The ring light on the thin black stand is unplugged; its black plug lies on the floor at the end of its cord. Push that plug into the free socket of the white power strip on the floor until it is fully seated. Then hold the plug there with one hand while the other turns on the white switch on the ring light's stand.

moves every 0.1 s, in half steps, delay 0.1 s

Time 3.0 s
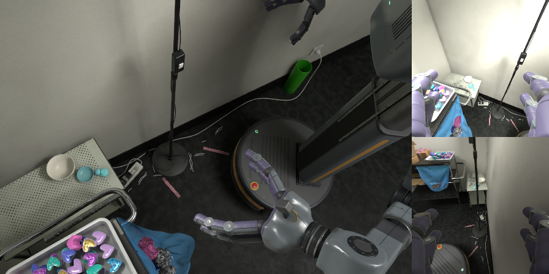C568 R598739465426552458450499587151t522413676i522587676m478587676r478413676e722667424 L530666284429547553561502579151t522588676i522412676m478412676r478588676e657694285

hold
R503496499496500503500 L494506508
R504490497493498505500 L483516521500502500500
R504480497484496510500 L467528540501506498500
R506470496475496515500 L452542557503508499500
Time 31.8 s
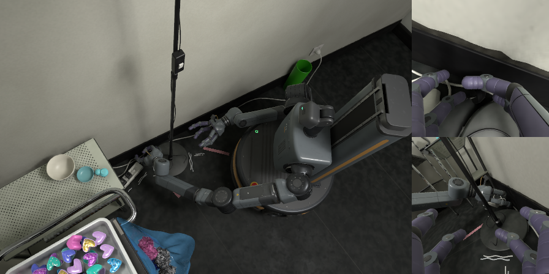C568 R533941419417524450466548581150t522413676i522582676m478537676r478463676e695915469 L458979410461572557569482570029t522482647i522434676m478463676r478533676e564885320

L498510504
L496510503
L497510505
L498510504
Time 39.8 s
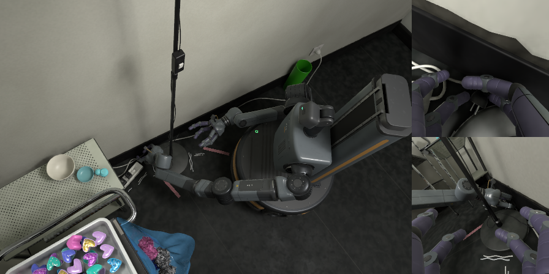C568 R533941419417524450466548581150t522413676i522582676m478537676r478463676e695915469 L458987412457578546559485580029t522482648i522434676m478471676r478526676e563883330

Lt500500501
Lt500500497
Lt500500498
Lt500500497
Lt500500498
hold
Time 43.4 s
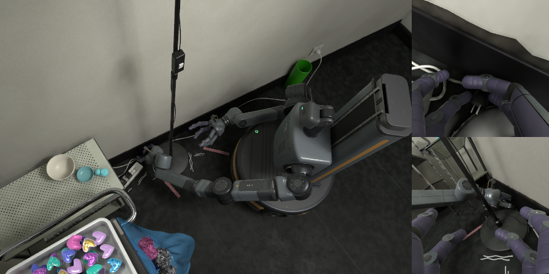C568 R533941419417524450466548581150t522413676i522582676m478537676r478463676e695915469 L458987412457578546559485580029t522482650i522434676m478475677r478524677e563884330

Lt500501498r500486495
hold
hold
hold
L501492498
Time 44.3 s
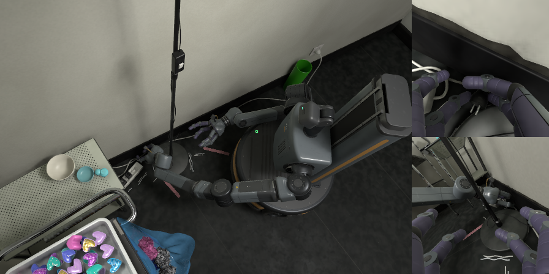C568 R533941419417524450466548581150t522413676i522582676m478537676r478463676e695915469 L458983411457578546559485580030t522483648i522434676m478475677r478522676e561880326

L510456476
L511458472
L512458470e490448457
L513462473
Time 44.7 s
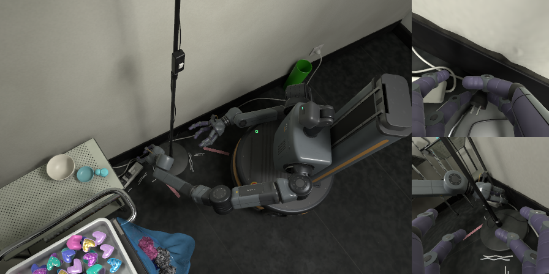C568 R533941419417524450466548581150t522413676i522582676m478537676r478463676e695915469 L461974406457578546558485580030t522483648i522434676m478475677r478522676e557869315

L512468475
L509478482
L503484488
L502492496
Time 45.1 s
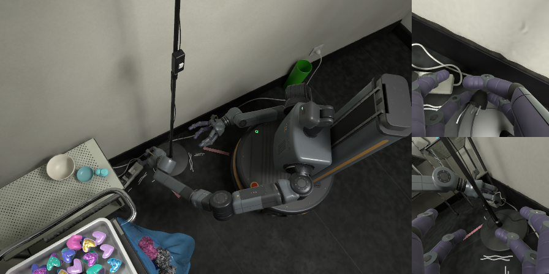C568 R533941419417524450466548581150t522413676i522582676m478537676r478463676e695915469 L463967401457578546558485580030t522483648i522434676m478475677r478522676e557859307

hold
hold
hold
R501500498498498499500 L502498492503496495500
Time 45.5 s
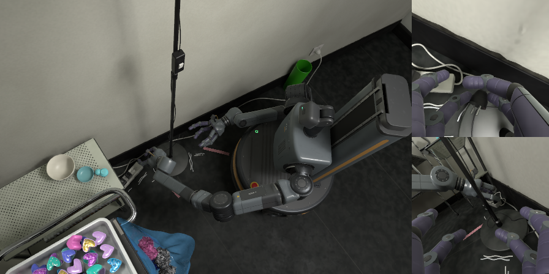C568 R533941419417524450466548581150t522413676i522582676m478537676r478463676e695915469 L463966400457578546559485580030t522483648i522434676m478475677r478522676e557859307

R500502496495498497500 L503498484506492492500
R498502495493498497500 L505496471512486488500
R499504493493496497500 L509496462517482484500
R500504491492494494500 L508494460519480483500
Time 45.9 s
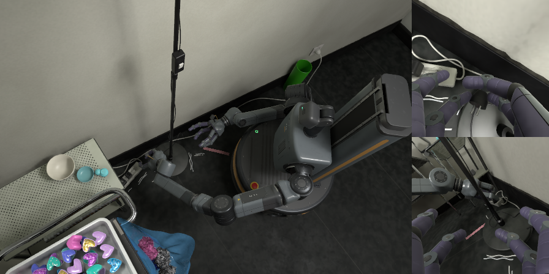C568 R533941418418524448466552578150t522413676i522582676m478537676r478463676e694915471 L464966396459578548550475583030t522483648i522434676m478475677r478522676e558860303

R498504490490496493500 L508496460519480483500
R498504490491496496500 L509496458518480482500
R498504490491494496500 L509494458518480482500
R498504490492494494500 L509496458518480482500
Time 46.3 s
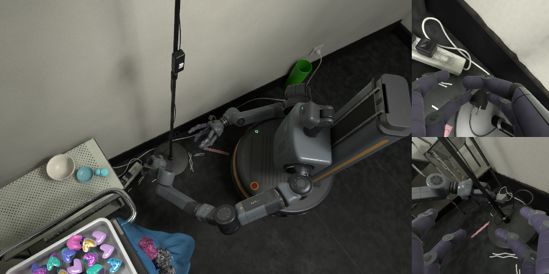C568 R533942416421523444465559573150t522413676i522582676m478537676r478463676e691915475 L466964387462576553533458585030t522483648i522434676m478475677r478522676e562862293

R498504490492496494500 L509496458520480481500
R498502490491496496500 L510494461520478481500
R498504490489496495500 L512496461518478482500
R500504491489496495500 L516496468516480481500
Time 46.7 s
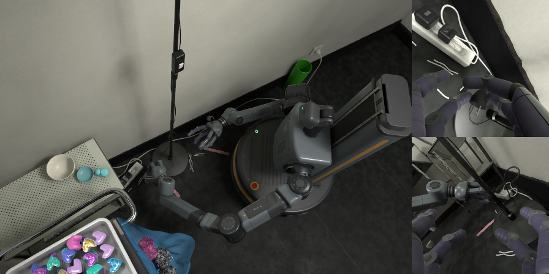C568 R533943414424522439465565567150t522413676i522582676m478537676r478463676e688914479 L469963378463573557511442581030t522483648i522434676m478475677r478522676e567865284

R498504490491494496500 L519496469516478481500
R497504492492494494500 L525494476513478482500
R497504492492496494500 L529496481511478481500
R498504490491496496500 L534494485512478479500
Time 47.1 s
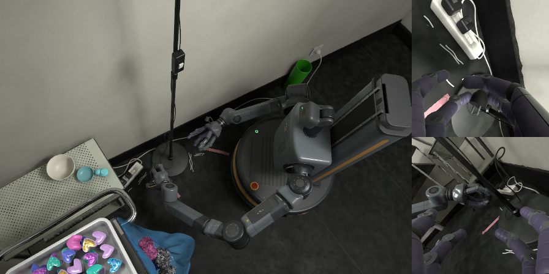C568 R533944411427521435466572561150t522413676i522582676m478537676r478463676e684914483 L474962372464572559489434574030t522483648i522434676m478475677r478522676e572864277

R498504490491494496500 L535494488510476478500e508472479
R498504490492494494500 L537496492510476478500e507468481
R498504490490496493500 L537494492510478478500
R496504489489496495500 L538496490510478478500
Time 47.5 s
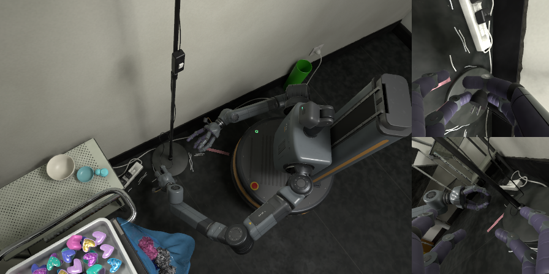C568 R532945409430519431467577555150t522413676i522582676m478537676r478463676e681914485 L482961369465573559465432564030t522483648i522434676m478475677r478522676e574858272

R497504488491496496500 L537494489510476480500
R497504488492494494500 L537496492510478478500
R495504488492494494500 L537494492510478478500
R493504488491496496500 L538494494512478479500
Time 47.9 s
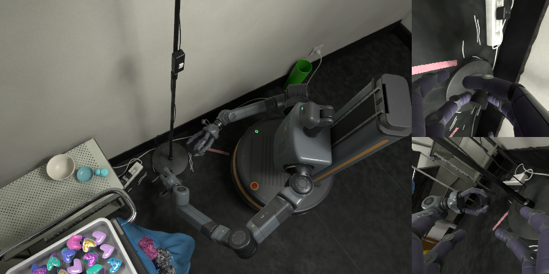C568 R531946406434517427469583547150t522413676i522582676m478537676r478463676e677916485 L491960367466574559442435549030t522483648i522434676m478475677r478522676e578852267

R494502486491496496500 L538494496513478482500
R494504486491496496500 L540496500516480486500
R494504486490494493500 L538494503521482488500
R490502484490494493500 L541494507525482490500
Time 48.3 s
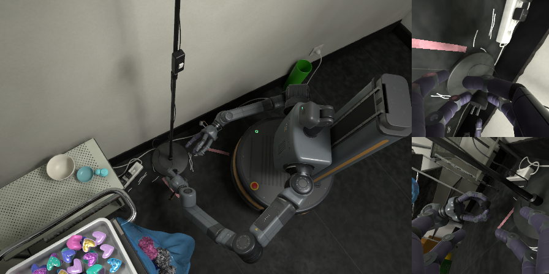C568 R530947403436514424470586541150t522413676i522582676m478537676r478463676e675918483 L499959367466571561429438533030t522483648i522434676m478475677r478522676e581851263

R488500483491496496500 L540494508525482494500
R490502484493496497500 L532494507521486497500
R490502488495498497500 L524496505517488497500
R492502489495498496500 L522496506517490497500
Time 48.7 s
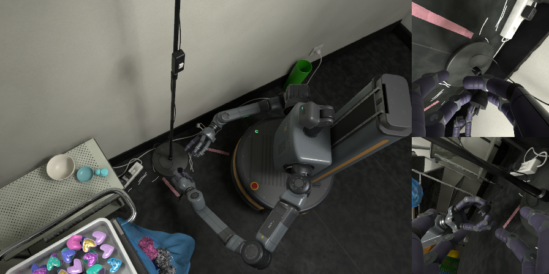C568 R528947399439511421472590534150t522413676i522582676m478537676r478463676e671920481 L506958368461562568423437513030t522483648i522434676m478475677r478522676e593861256

R492500489495498496500 L523496507517490497500
R494500490496498498500 L522498506514490498500
R494502490496498498500 L519496507512492499500
R494502490496498498500 L519496507512492499500
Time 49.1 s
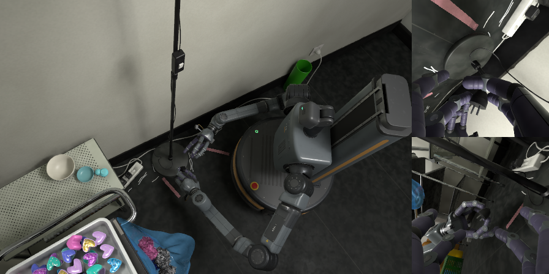C568 R526947397441510420474592531150t522413676i522582676m478537676r478463676e668921480 L511957370457555572421439500030t522483648i522434676m478475677r478522676e603869254

R494500490495498497500 L518496504513492500500
R494500490495498497500 L518498504514492498500
R493502492496498498500 L517498506512490497500
R493500492496498498500 L519496507512490499500
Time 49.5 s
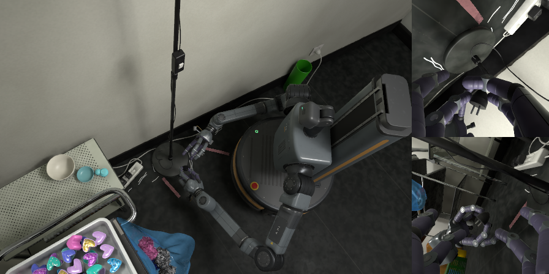C568 R525947395442508419475593527150t522413676i522582676m478537676r478463676e666922478 L515956371454549574420441490030t522483648i522434676m478475677r478522676e612877253

R493498492496498498500 L519498507512492499500
R495500493496498498500 L513500504512494499500
R498502495 L510498503507494499500
R499500497
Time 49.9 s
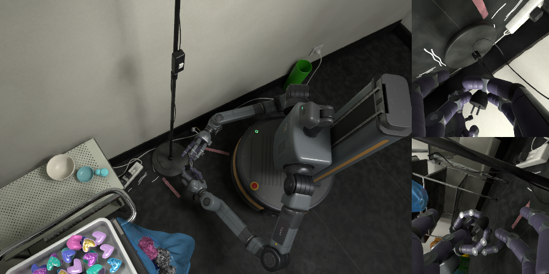C568 R523947393444507418476594524150t522413676i522582676m478537676r478463676e664923476 L518955372450544575420443480030t522483648i522434676m478475677r478522676e621884253

L499498502502500501500
hold
R500500500 L500500500
hold
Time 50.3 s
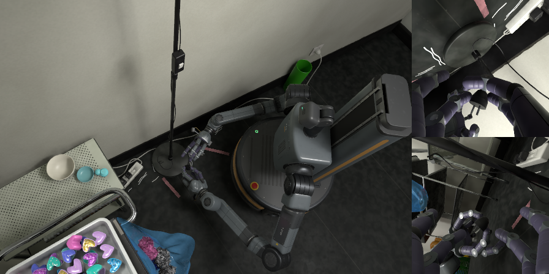C568 R523947393444507418476594524150t522413676i522582676m478537676r478463676e663923476 L519955372450543575421443479030t522483648i522434676m478475677r478522676e623886254

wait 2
R495500493
R490502484501498498500
R484504472503498499500
R479504465502498501500e464504500
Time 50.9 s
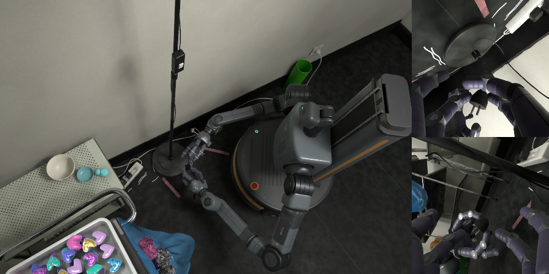C568 R522948390444507417476594524150t522413676i522582676m478537676r478463676e660924475 L519955372450543575421443479030t522483648i522434676m478475677r478522676e623886254

R475504464502498501500e462502500
R478504467e470504494
R485502475e479502498
R491502487e483498507
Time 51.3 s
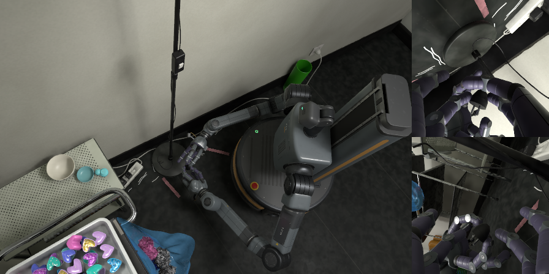C568 R517949383445508417475594525150t522413676i522582676m478537676r478463676e654925474 L519955372450543575421443479030t522483648i522434676m478475677r478522676e623886254

R495500496
hold
hold
hold
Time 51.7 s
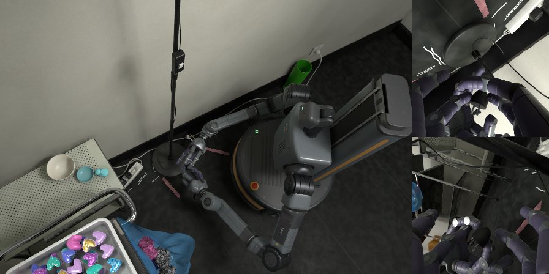C568 R516949381445508417476594525150t522413676i522582676m478537676r478463676e652925475 L519955372450543575421443479030t522483648i522434676m478475677r478522676e623886254

Rm500490500r500510500
R500500500
Rm500490500r500510500
Rm500493500r500507500
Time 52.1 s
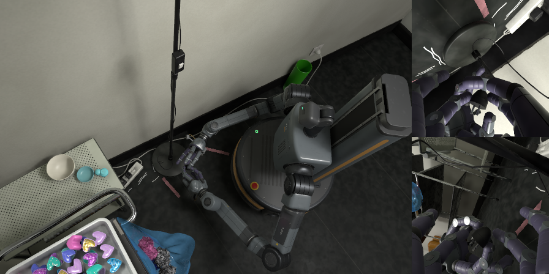C568 R516949381445508417476594525150t522413676i522582676m478529676r478471676e652925475 L519955372450543575421443479030t522483648i522434676m478475677r478522676e623886254

Rm500493500
Rm500489498r500508499
Rm500487497r500511498
Rm500486496r500514497
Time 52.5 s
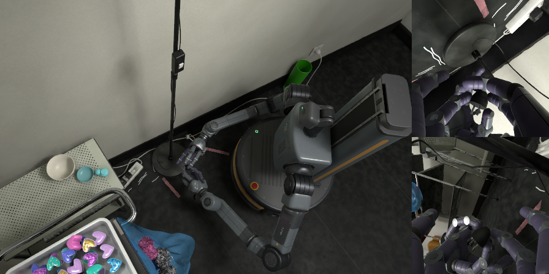C568 R516949382445508417476594525150t522413676i522582676m478527677r478473677e652925475 L519955372450543575421443479030t522483648i522434676m478476677r478522676e623886254

Rm500485496r500515496
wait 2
Lt500514513i500494500m500491500r500509500
Lt500513509m500492499r500508499
Lt500515510i500494500m500492499
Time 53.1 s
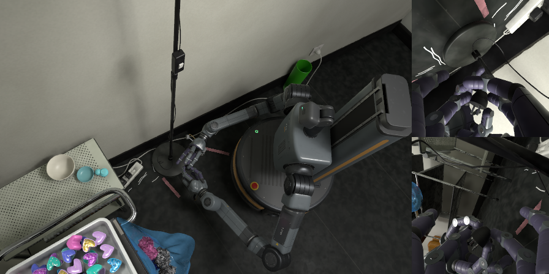C568 R516949382445508417476594525150t522413676i522582676m478526677r478474677e652925475 L519955372450543575421443479034t522486652i522432676m478475676r478523676e623886254

Lt500525516i500495501m500490500r500510500
Lt500525515i500495500m500494500
Lt500528512i500495500
Lt500523505i500494500
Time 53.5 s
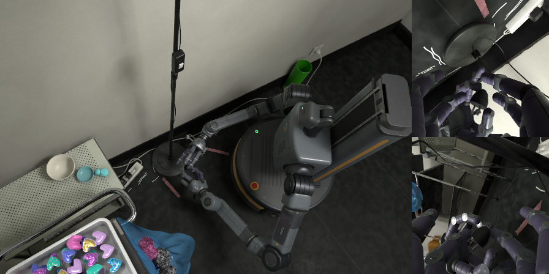C568 R516949381445508417476594525150t522413676i522582676m478526677r478474677e652925475 L519955372450543575421443479075t522518673i522424676m478463676r478536676e623886254

Lt500524503
Lt500524501
Lt500524500i500499500
Lt500520499
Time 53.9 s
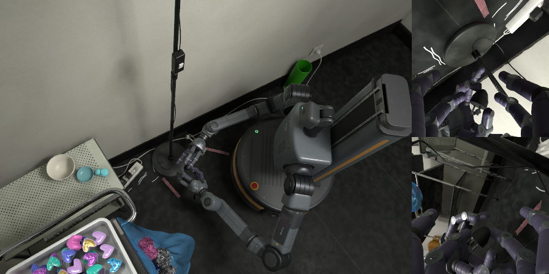C568 R516949381445508417476594525150t522413676i522582676m478526677r478474677e652925475 L519955372450543575421443479108t522546677i522418676m478463676r478537676e623886254

Lt500515499
L502498496t500510500
L509492486t500507500
L519486474t500507500
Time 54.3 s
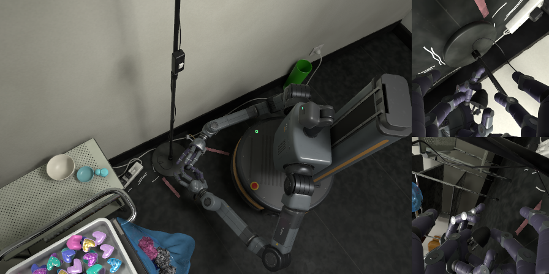C568 R516949381445508417476594525150t522413676i522582676m478526677r478474677e652925475 L519955372450543575421443479131t522568677i522418676m478463676r478537676e623885254

R505502498501496498500 L530480457501502498500t500507500
R513504495501490494500 L538476449504506497500t500507500
R521504493503484490500 L537486460508512497500t500507499e518454477
R529506490504478487500 L532500475513518495500t500507499e497468488
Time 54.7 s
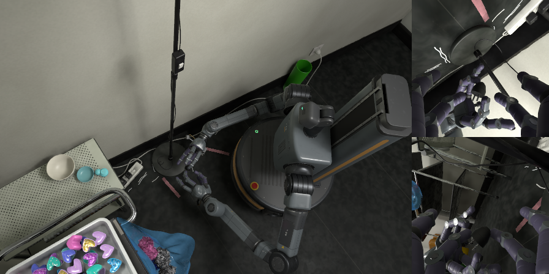C568 R518949381448509415477594524150t522413676i522582676m478526677r478474677e651924477 L525951363452543576419444480141t522578677i522418676m478463676r478537676e630878248

R533508487503474486500 L525508485517522493500t500507499
R533508487503474486500 L522514491518526491500
R532508489503474486500 L523518493518526491500
R535508488503474484500 L526518493518526491500
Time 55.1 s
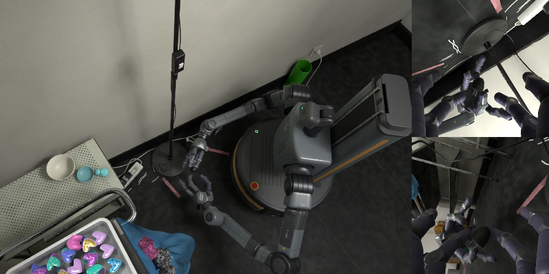C568 R526951378468517407483596523150t522413676i522582676m478526677r478474677e645921482 L532952360469534589414451489150t522587676i522418676m478463676r478537676e626874248

R533508487503474484500 L526518493518528491500
R533508487503474486500 L523518493518528491500
R533510487503474486500 L524518496519526489500
R532508489504472487500 L524516496519526489500
